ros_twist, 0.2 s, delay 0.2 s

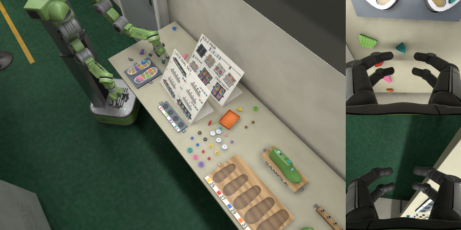R 371 -435 67, 17 -10 -98, 49 87 0, 37, tips 18 -27 131, 18 26 131, -18 26 131, -18 -26 131. L 574 9 52, 13 15 -98, -72 69 1, 38, tips 18 27 131, 18 -27 131, -18 -27 130, -18 27 131. Base. Camera 996 -1274 1593, -15 46 -88, 98 17 -8

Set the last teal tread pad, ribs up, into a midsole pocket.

right_twist: {linear: {x: 0.000, y: 0.000, z: 0.000}, angular: {x: 0.00, y: 0.00, z: 0.00}}
right_gripper: {position: 0.037}
right_thumb: {thumb_x: 0.000, thumb_y: 0.000, thumb_z: 0.000}
right_index: {index_x: 0.000, index_y: 0.000, index_z: 0.000}
right_middle: {middle_x: 0.000, middle_y: 0.000, middle_z: 0.000}
right_ring: {ring_x: 0.000, ring_y: 0.000, ring_z: 0.000}
left_twist: {linear: {x: 0.006, y: 0.002, z: -0.022}, angular: {x: 0.01, y: -0.05, z: 0.04}}
left_gripper: {position: 0.038}
left_thumb: {thumb_x: 0.000, thumb_y: 0.000, thumb_z: 0.000}
left_index: {index_x: 0.000, index_y: 0.000, index_z: 0.000}
left_middle: {middle_x: 0.000, middle_y: 0.000, middle_z: 0.000}
left_ring: {ring_x: 0.000, ring_y: 0.000, ring_z: 0.000}
cmd_vel: {linear: {x: 0.000, y: 0.000}, angular: {z: 0.00}}
